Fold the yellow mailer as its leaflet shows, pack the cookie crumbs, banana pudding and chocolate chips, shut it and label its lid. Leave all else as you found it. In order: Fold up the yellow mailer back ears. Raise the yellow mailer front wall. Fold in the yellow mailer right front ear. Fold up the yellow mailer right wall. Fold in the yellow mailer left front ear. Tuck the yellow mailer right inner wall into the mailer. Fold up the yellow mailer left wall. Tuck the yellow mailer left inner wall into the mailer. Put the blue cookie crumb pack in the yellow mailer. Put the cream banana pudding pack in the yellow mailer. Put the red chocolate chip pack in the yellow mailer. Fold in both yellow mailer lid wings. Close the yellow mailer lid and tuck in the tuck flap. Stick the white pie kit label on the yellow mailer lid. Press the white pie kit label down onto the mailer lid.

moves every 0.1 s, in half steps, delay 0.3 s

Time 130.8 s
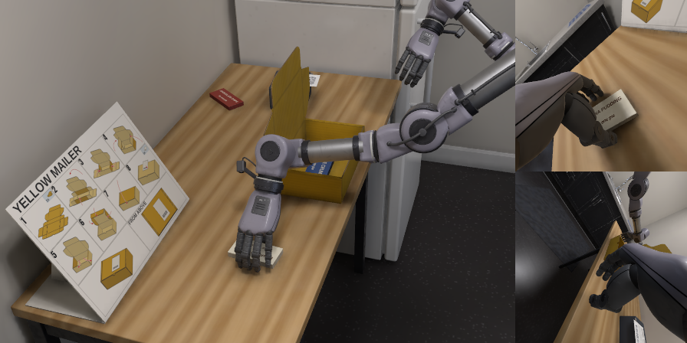C535 R595712665461592503470491405037t515521624i523573625m505573626r487574622l466574609e672697637 L480735514500600500542500591071t515493624i525408625m505406625r485403622l464413610e572673533

Li499506500m500505500r500504500l501505500
Lt500496500i499505500m500505500r500504500l501505500
Lt500496500i499505500m500505500r500504500l501505500
Li500505500m500505500r500505500l501505500
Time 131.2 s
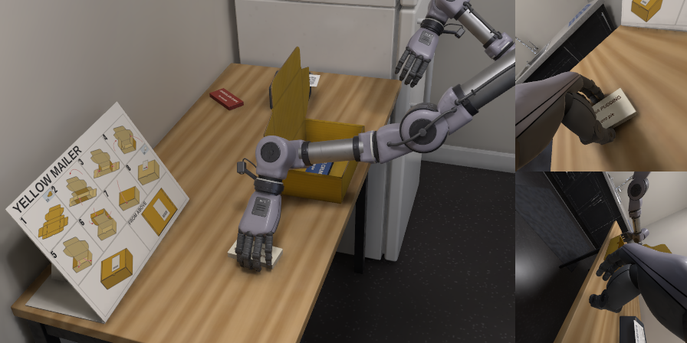C535 R595712665461592503470490405037t515521624i523573625m505573626r487574622l466574609e672697637 L480735514500600500542500591058t515487624i524415625m505413625r485408622l465419609e572673533

Lt500497500i500505500m500505500r500505500l501505500
Lt500501500i500499500m500505500r500505500l501505500
Lt500497500i500501500m500499500r501506500l500498500
Lt501491500i500504500m500499500r501508500
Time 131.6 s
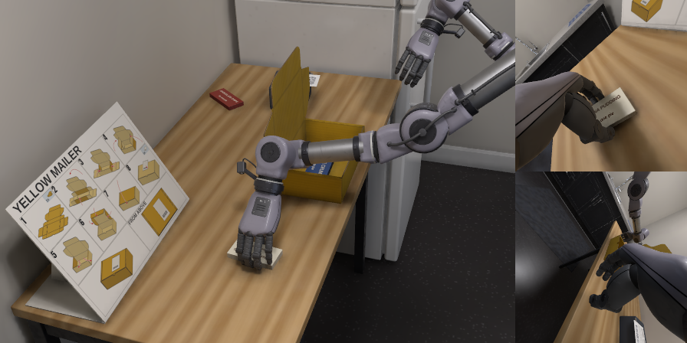C535 R595712665461592503470490405037t515521624i523573625m505573626r487574622l466574609e672697637 L480735514500600500542500591053t515487624i524419625m505418625r486414622l466425609e572673533

Lt501485499i499507500m500501500
Lm500503500r500501500
Lt500486498i499508499m500504499r500502499l500501500
hold
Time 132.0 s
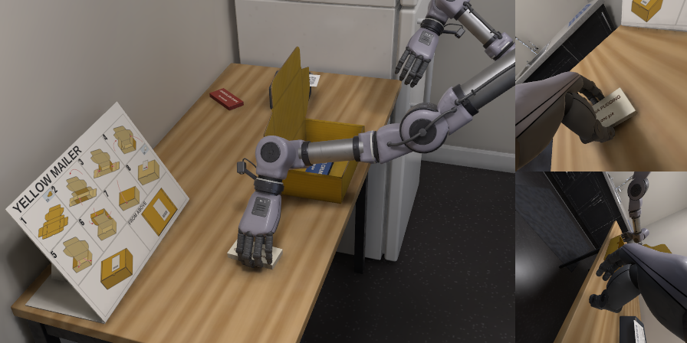C535 R595712665461592503470490405037t515521624i523573625m505573626r487574622l466574609e672697637 L480735514500600500542500591051t515485625i524419626m505418625r486419622l466423609e572673533

Lm500504500
L500498500m500503500r500502500
L500478500
L500454500
L499440498
L500442500
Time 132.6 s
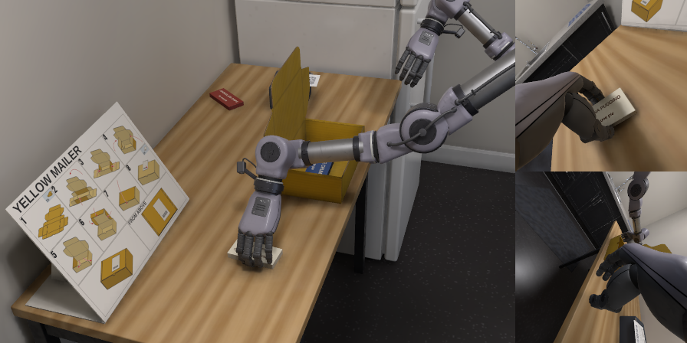C535 R595712665461592503470491405037t515521624i523573625m505573626r487574622l466574609e672697637 L480733514500600500542500591050t515485624i523420625m505419625r486419622l466424609e573673532

L501462502
hold
L500500500
hold
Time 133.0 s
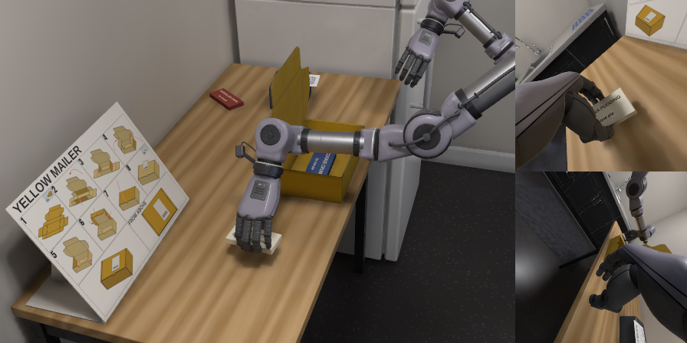C535 R595712665461592503470490405037t515521624i523573625m505573626r487574622l466574609e672697637 L480722514500600500542500591050t514485624i523420625m505419625r486419622l466424609e573674529

L503498503500502500500
L523490516500514500500
L548484533500526500500
L565480543500534500500
L572478547501536497500t502487498
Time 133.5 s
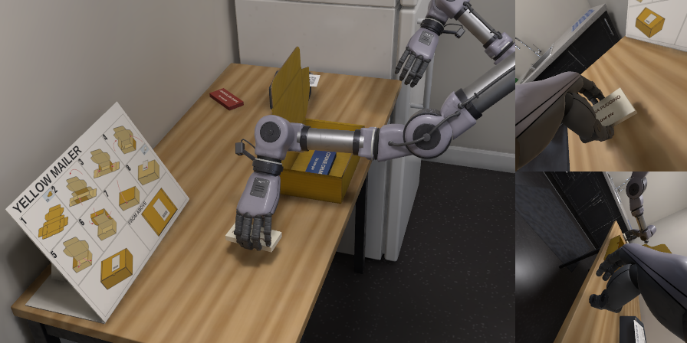C535 R595712665461592503470490405037t515521624i523573625m505573626r487574622l466574609e672697637 L481722515500600500543500590050t514485624i524420625m505419625r486419622l466424609e575676527

L572476549501538497500
L570476548502538499500
L572476549502540499500
L570476548501538497500
